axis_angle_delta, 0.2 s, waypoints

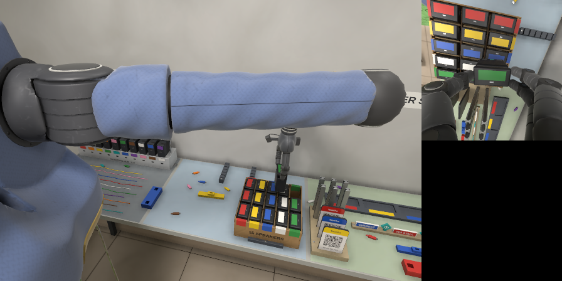R 565 -756 222, 0 1 -100, 99 -13 0, 73, tips 0 -48 176, 15 48 178, -15 48 178. Base. Camera -378 -494 923, 86 4 -51, 4 -100 -1

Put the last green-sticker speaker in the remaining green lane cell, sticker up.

position: -0.3 -5.4 0.0; rotation: -0.11 -0.02 -0.99 4.2; gripper: 5.8; thumb: 0.0 1.3 -0.2; index: 0.0 -1.1 -0.1; middle: 0.0 -1.1 -0.1
base: 0.0 0.0 0.0
